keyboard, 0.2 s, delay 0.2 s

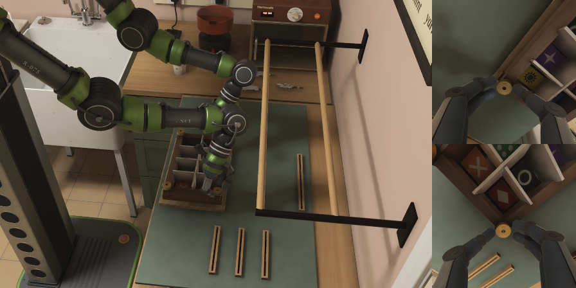R 12 1002 857, 3 100 4, 66 -5 75, 29, tips 0 -23 146, 12 22 146, -12 22 147. L 40 1004 1094, 5 100 3, -89 5 -44, 26, tips 0 23 145, 12 -21 146, -12 -21 146. Base. Camera 1091, 0 69 72, 100 -1 0

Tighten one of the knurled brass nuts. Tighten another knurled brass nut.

R> a1
